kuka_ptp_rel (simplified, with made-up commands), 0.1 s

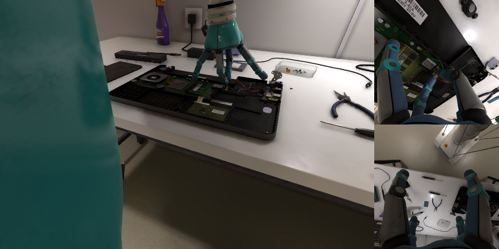R joints 118 27 -74 77 115 -97 -12, 417 22 316, 0 0 -100, 0 100 0, 126, tips 0 -73 123, 72 0 123, 0 72 123, -72 0 123. L joints 28 77 -30 108 -99 77 66, 428 418 35, 13 -14 -98, 82 57 3, 7, tips 0 10 123, 85 0 116, 0 -10 123, -86 0 116. Torso joints 363. Camera 121 77 211, 41 71 -57, 87 -50 0

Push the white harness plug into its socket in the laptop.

R: PTP_REL {A1 0.04, A2 0.00, A3 0.01, A4 0.07, A5 0.01, A6 0.00, A7 0.08}
L: PTP_REL {A1 1.09, A2 -0.72, A3 -0.94, A4 -0.95, A5 -0.29, A6 1.42, A7 -0.17}
L: GRIP(0.0)
L: SET_middle({middle_x 0.0, middle_y -1.2, middle_z 0.5})
